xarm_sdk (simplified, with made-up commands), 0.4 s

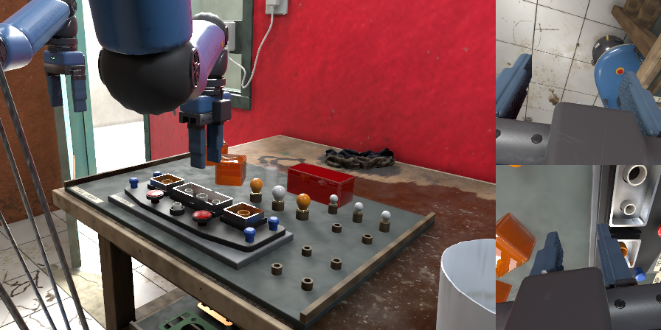R 431 13 91, 0 0 -100, -100 -9 0, 38. L 406 443 146, 0 0 -100, 0 -100 0, 94. Base. Camera -122 -510 320, 76 58 -30, 61 -79 3
right.set_servo_cartesian([431.2, 13.3, 91.3, 180.0, 0.1, -84.8])
right.set_gripper_position(347)
left.set_servo_cartesian([405.7, 443.4, 145.5, 180.0, 0.0, 0.0])
left.set_gripper_position(850)
base.move(0.0, 0.0, 0.0)

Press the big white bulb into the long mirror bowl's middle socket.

right.set_servo_cartesian([464.9, -77.8, 88.7, 180.0, -0.1, -84.7])
left.set_servo_cartesian([405.4, 443.6, 145.5, 180.0, 0.0, 0.0])
base.move(0.0, 0.1, 0.0)
